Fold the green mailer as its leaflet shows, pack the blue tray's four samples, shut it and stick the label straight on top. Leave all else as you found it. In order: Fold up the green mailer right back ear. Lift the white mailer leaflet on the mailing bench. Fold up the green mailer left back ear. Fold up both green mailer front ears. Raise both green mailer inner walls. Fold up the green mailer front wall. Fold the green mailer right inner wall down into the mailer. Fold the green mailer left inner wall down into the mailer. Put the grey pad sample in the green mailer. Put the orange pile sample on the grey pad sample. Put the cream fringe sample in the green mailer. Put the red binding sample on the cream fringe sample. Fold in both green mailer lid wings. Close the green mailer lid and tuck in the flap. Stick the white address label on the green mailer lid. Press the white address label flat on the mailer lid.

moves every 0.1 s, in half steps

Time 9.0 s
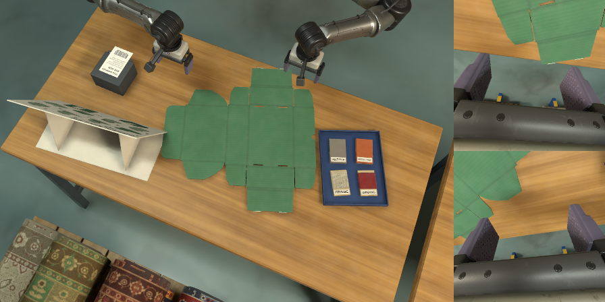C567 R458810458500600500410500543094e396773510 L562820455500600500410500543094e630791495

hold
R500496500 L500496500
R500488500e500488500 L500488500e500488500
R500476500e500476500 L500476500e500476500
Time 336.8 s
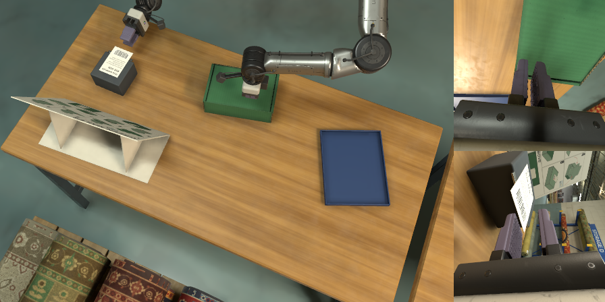C567 R408840500458513410495401489025e407759574 L520827439500600500519500598009e601766435

R493530483474500513500
R492520477484500509500
R488508473491500504500
R484502471
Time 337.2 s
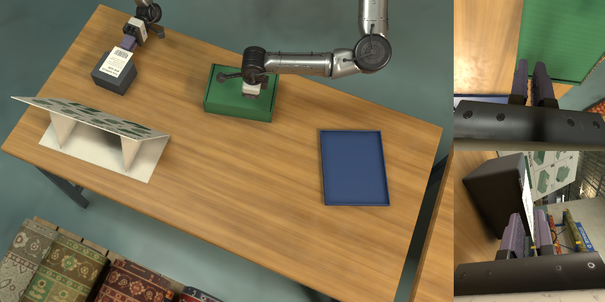C567 R406843495458500409500400500016e411768567 L520827439500600500519500598009e601766435

R487500474
R491500484
hold
R499500497
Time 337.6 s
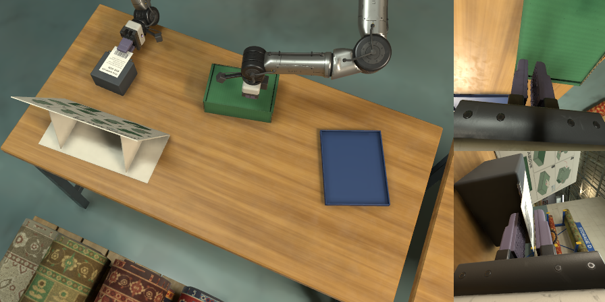C567 R405843492458500409500400500016e411769565 L520827439500600500519500598009e601766435

hold
R498500499500500500484
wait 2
R501500498
hold
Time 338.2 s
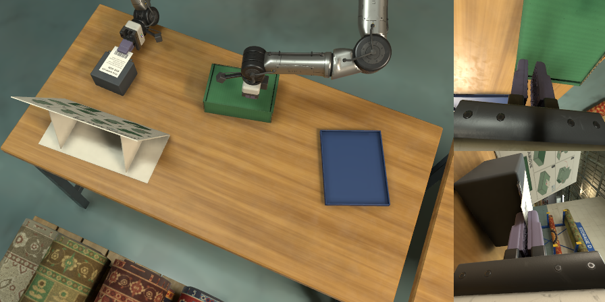C567 R405843492458500409500400500002e411769565 L520827439500600500519500598009e601766435

hold
hold
hold
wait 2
R500496500502500501500
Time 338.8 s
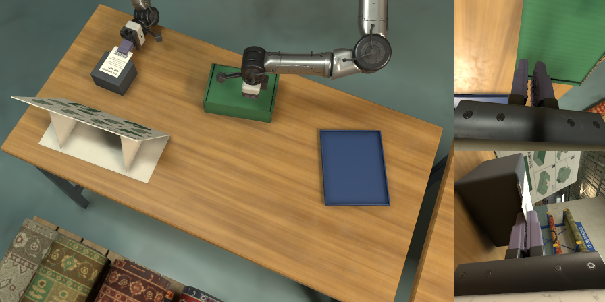C567 R405843492458500409500400500000e411769565 L520827439500600500519500598009e601766435

R502488501503500499500
R503480504504500497500
R503472506505500498500
R505458512505500498500
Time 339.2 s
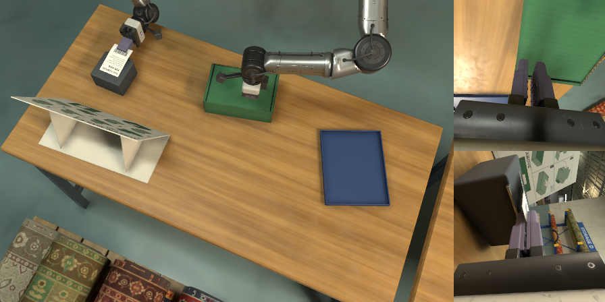C567 R405840493458503409499400497000e409765568 L520827439500600500519500598009e601766435

R507444515505500498500
R516440513505500498500e480452532
R532448508504498497500e485460524
R558466493503496499500e495486504
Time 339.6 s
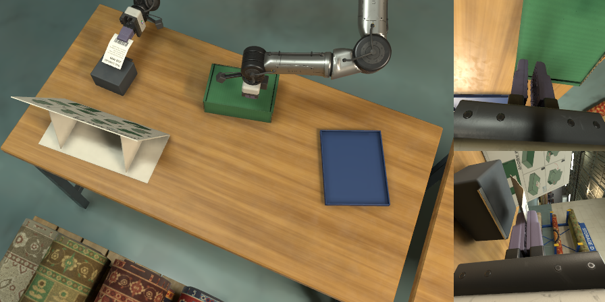C567 R409828495458507409497400494000e405756574 L520827439500600500519500598009e601766435

R584486480500494500500e504512484
R603498470500492500500e512532466
R610504466500492500500e515538460
R611504467500492500500e519542453
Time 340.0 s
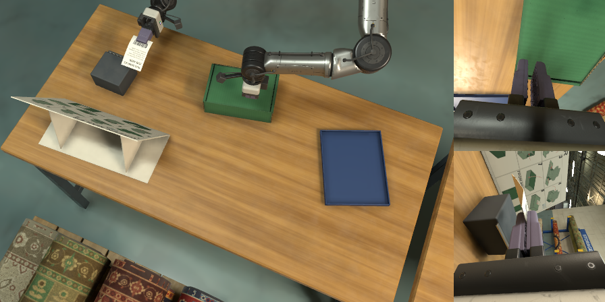C567 R428826490463508408497400493000e407760569 L520827439500600500519500598009e601766435

R609504468501494498500e523544449
R609504468503494499500e526544448
R610504466502492501500e532548447
R611504467500492500500e537550445
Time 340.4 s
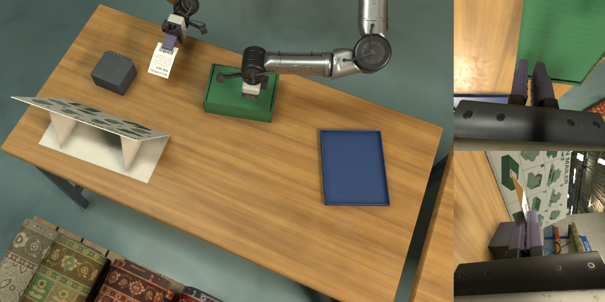C567 R451827483467509406498400491000e413770558 L520827439500600500519500598009e601766435

R611504467500492500500e544550444
R611504467501492498500e549550445
R610504466501492498500e552548442
R609504468500494500500e557548442
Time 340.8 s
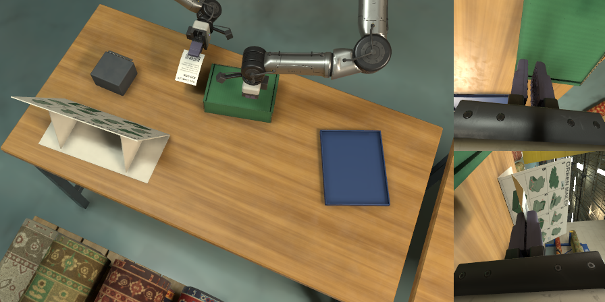C567 R474828477472510404497400491000e422780547 L520827439500600500519500598009e601766435

R609504468500492500500e562546445
R609504468502492501500e567542448
R609504468503492499500e571540450
R609502468501494498500e575538450
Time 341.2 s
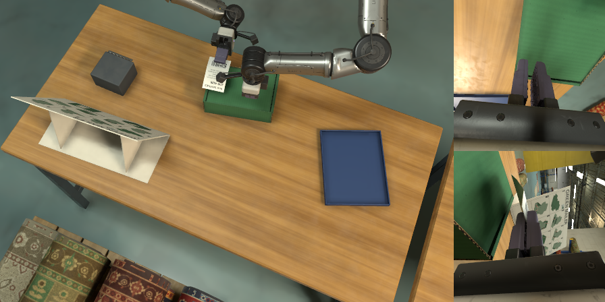C567 R496829470477510403498401490000e436789536 L520827439500600500519500598009e601766435

R605504471501494498500e575534454
R583502477500494500500e560524465
R554502484e542514477
R525500491502498501500
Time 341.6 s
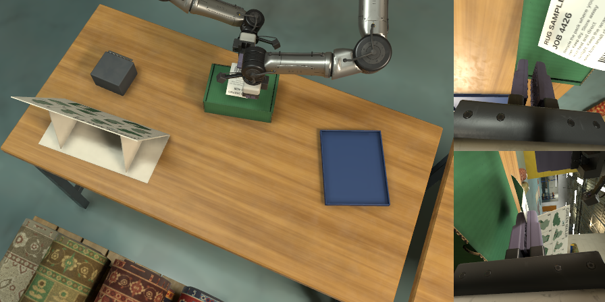C567 R514829465480510402498401490000e449795528 L520827439500600500519500598009e601766435

hold
R500500500
hold
hold
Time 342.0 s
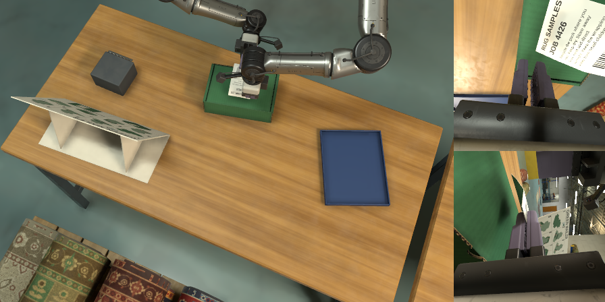C567 R515829465481511402498401489000e450795528 L520827439500600500519500598009e601766435

hold
R500506500
R500512500 L499502502
R500520500 L495506504
R498528499 L488514509
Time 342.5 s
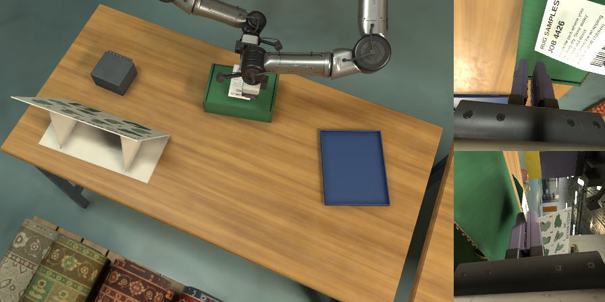C567 R515832465481511402498401489000e450795528 L520827439500600500519500598009e600767435

R498532499 L477524517
R498530499 L471532523
R501522498498498499500 L467538527
R501516498 L469540527
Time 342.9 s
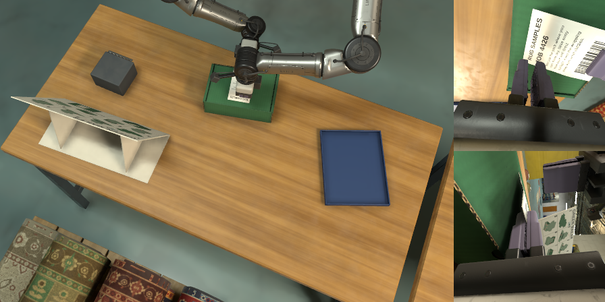C567 R515837464481510402498401490000e452797529 L514833443500600500519500598009e594771438

L477536517
L489532508e483510507
L496530503
R500500500500500500510 L499528502
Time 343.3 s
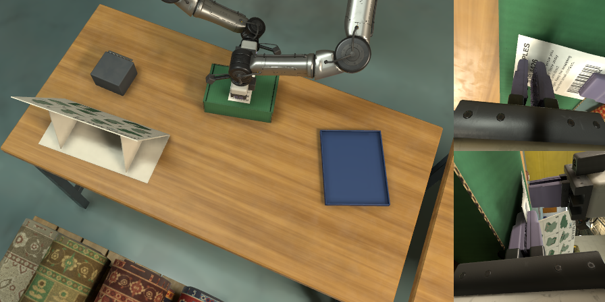C567 R515839464482510402498401490000e453798529 L511841446500600500519500598009e590774440

R499500502500500500509 L502522501
L500514500
hold
L500508500
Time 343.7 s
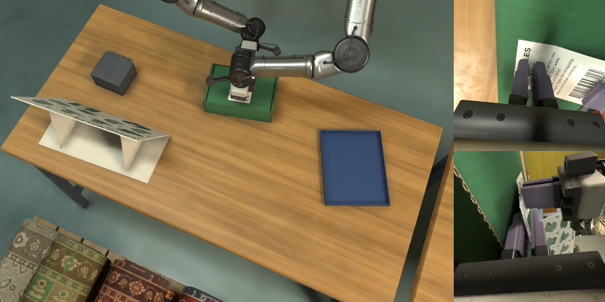C567 R515839464482510402498401490009e453798529 L511843446500600500519500598008e590775441

hold
R501500503
R501500510
R503500520
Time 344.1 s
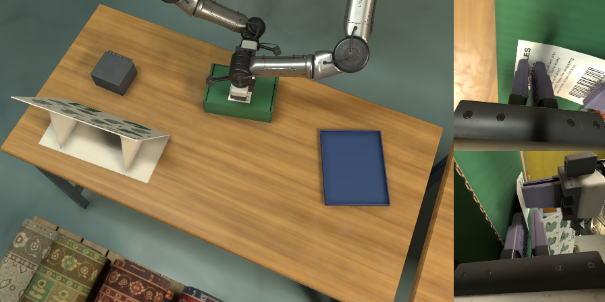C567 R515839465482510402498401490009e453798530 L511843446500600500519500598008e590775441

R506498535e499502511 L501496503
R508498548e499506515 L502486508
R510494556503502499500e496508520 L507482529
R511488559505500498500e494508524 L510488549
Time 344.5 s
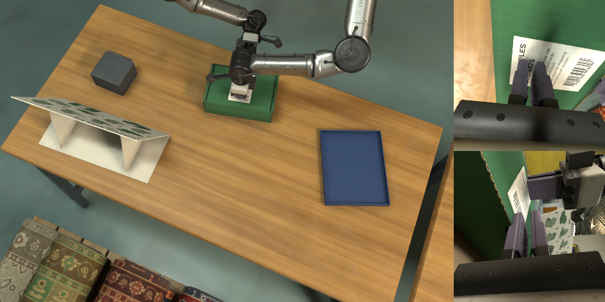C567 R516838474481511402498401489009e452799533 L512841448500600500519500598009e591774440

R514466567513500498500e484500525 L509504546
R513448568520500497500e478498524 L503518529
R510448556520500497500e481498517 L500522512
R507462538515500497500 L502516505
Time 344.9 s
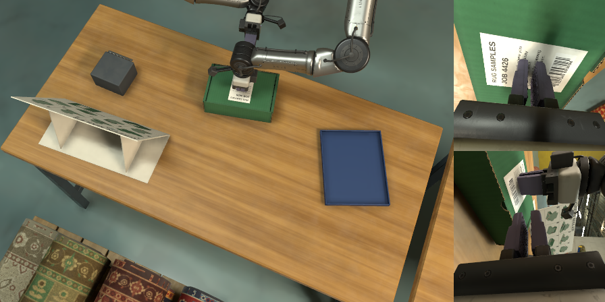C567 R519829487482523404496403478009e448799538 L513843455500600500519500598009e591777442

R504480518 L502508501
hold
L504500502
L503492506
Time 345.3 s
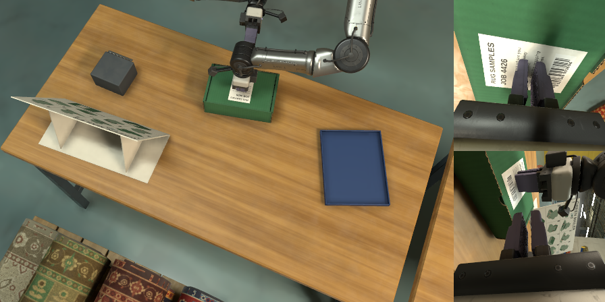C567 R519827489482526405495403474009e448799539 L513843455500600500519500598009e591777442

L504484518
L504480530
R500500500 L507490538
L509504542
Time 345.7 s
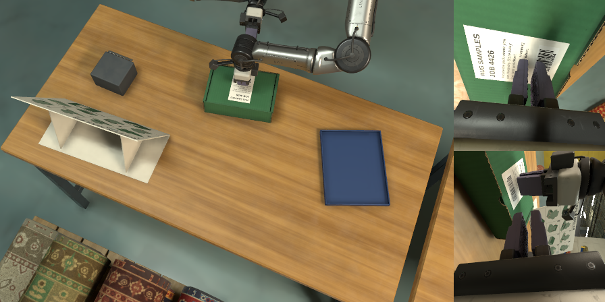C567 R519827489482526405495403475009e448799539 L514840461500600500519500598009e592777442

L507516529
L502522513
L499518502
L500512500
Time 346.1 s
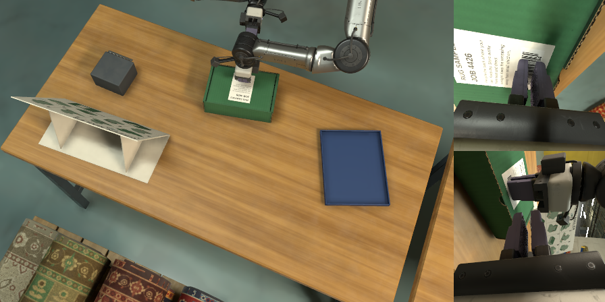C567 R520827490482526405495403475009e448799539 L515843465500600500519500598008e592779444

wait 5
R499500502
hold
hold
R499500502
hold
R499500502500500500540 L500506500
R500500500500500500540 L500486500
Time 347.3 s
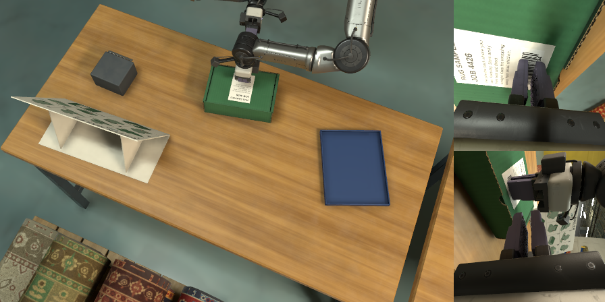C567 R519827490482526405495403475009e448799539 L515843465500600500519500598008e592779444

R500500500500500500540 L504462500501500498540
R500498500500500500540 L523438495500500500540
R500498500500500500540 L550432488500500500540
R503500499500500500540 L576440487500500500540
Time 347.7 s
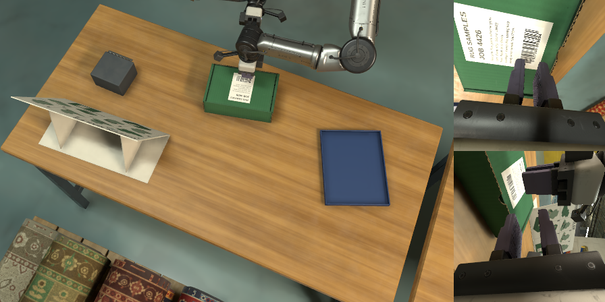C567 R519827490482526405495403475030e447799539 L519833464500600500519500598020e597775440

R503502499500500500540 L590448485500500500540e587458479
R500502500500500500540 L595452484501500498540
R500500500500500500540 L589456483501500498540
R500500500500500500537 L568466487500500500540
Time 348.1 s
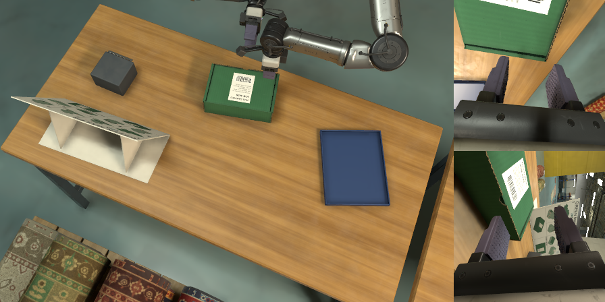C567 R519827490482526405495403475066e448799539 L538822460500600500519500598056e616767437

L547478494500500500538
L523488496
L508496498
hold
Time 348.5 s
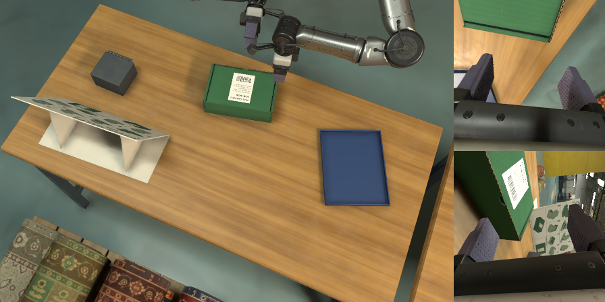C567 R520827490482526405495403475094e448799539 L544819459500600500519501598092e623764437

hold
hold
hold
hold
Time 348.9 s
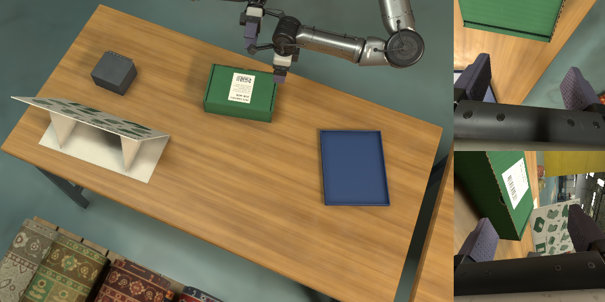C567 R520827490482526405495403475094e448799539 L544819459500600500519500598094e622764437

hold
hold
hold
hold
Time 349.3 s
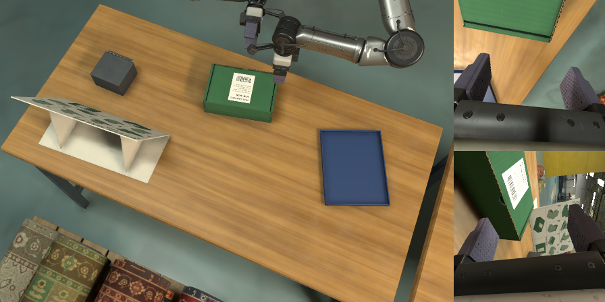C567 R520827490482526405495403475094e448799539 L544819459500600500519500598094e622764437

done
